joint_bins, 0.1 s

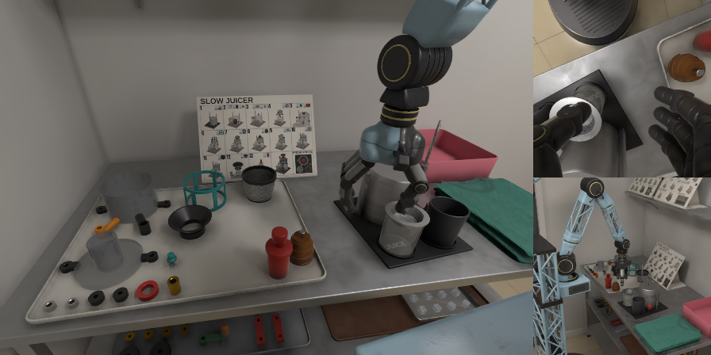R joints 21 17 19 140 -14 24 -48, 470 -28 167, 0 0 -100, 52 85 0, 85, tips 0 -54 176, 30 51 178, 0 54 178, -30 51 178. Torso joints 581. Camera 83 333 500, 83 -24 -51, -28 -96 1

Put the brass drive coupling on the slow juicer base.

118 128 129 127 128 130 139 120 128 129 128 128 125 128 128 125 128 128 125 128 128
